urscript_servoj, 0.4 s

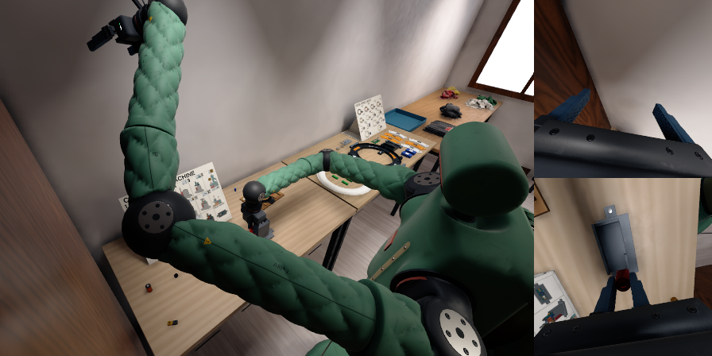R joints 65 40 -75 118 -108 98 5, 649 -94 103, -1 0 -100, -94 35 1, 24. L joints 109 18 -67 70 42 -90 37, 1009 75 789, 87 18 -47, 7 -97 -24, 110. Torso joints 748. Base. Camera 297 570 950, 33 -73 -60, -89 -46 6
servoj([1.1398, 0.6968, -1.3073, 2.0633, -1.8764, 1.7020, 0.0868]) # right
rq_move(200) # right
servoj([1.8979, 0.3153, -1.1652, 1.2296, 0.7363, -1.5639, 0.6459]) # left
rq_move(0) # left
set_torso([0.748])
set_base([0.000, 0.000, 0.0000])

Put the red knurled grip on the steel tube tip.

servoj([1.1405, 0.6924, -1.3076, 2.0625, -1.8765, 1.7034, 0.0901]) # right
rq_move(219) # right
set_base([0.000, 0.000, 0.0003])
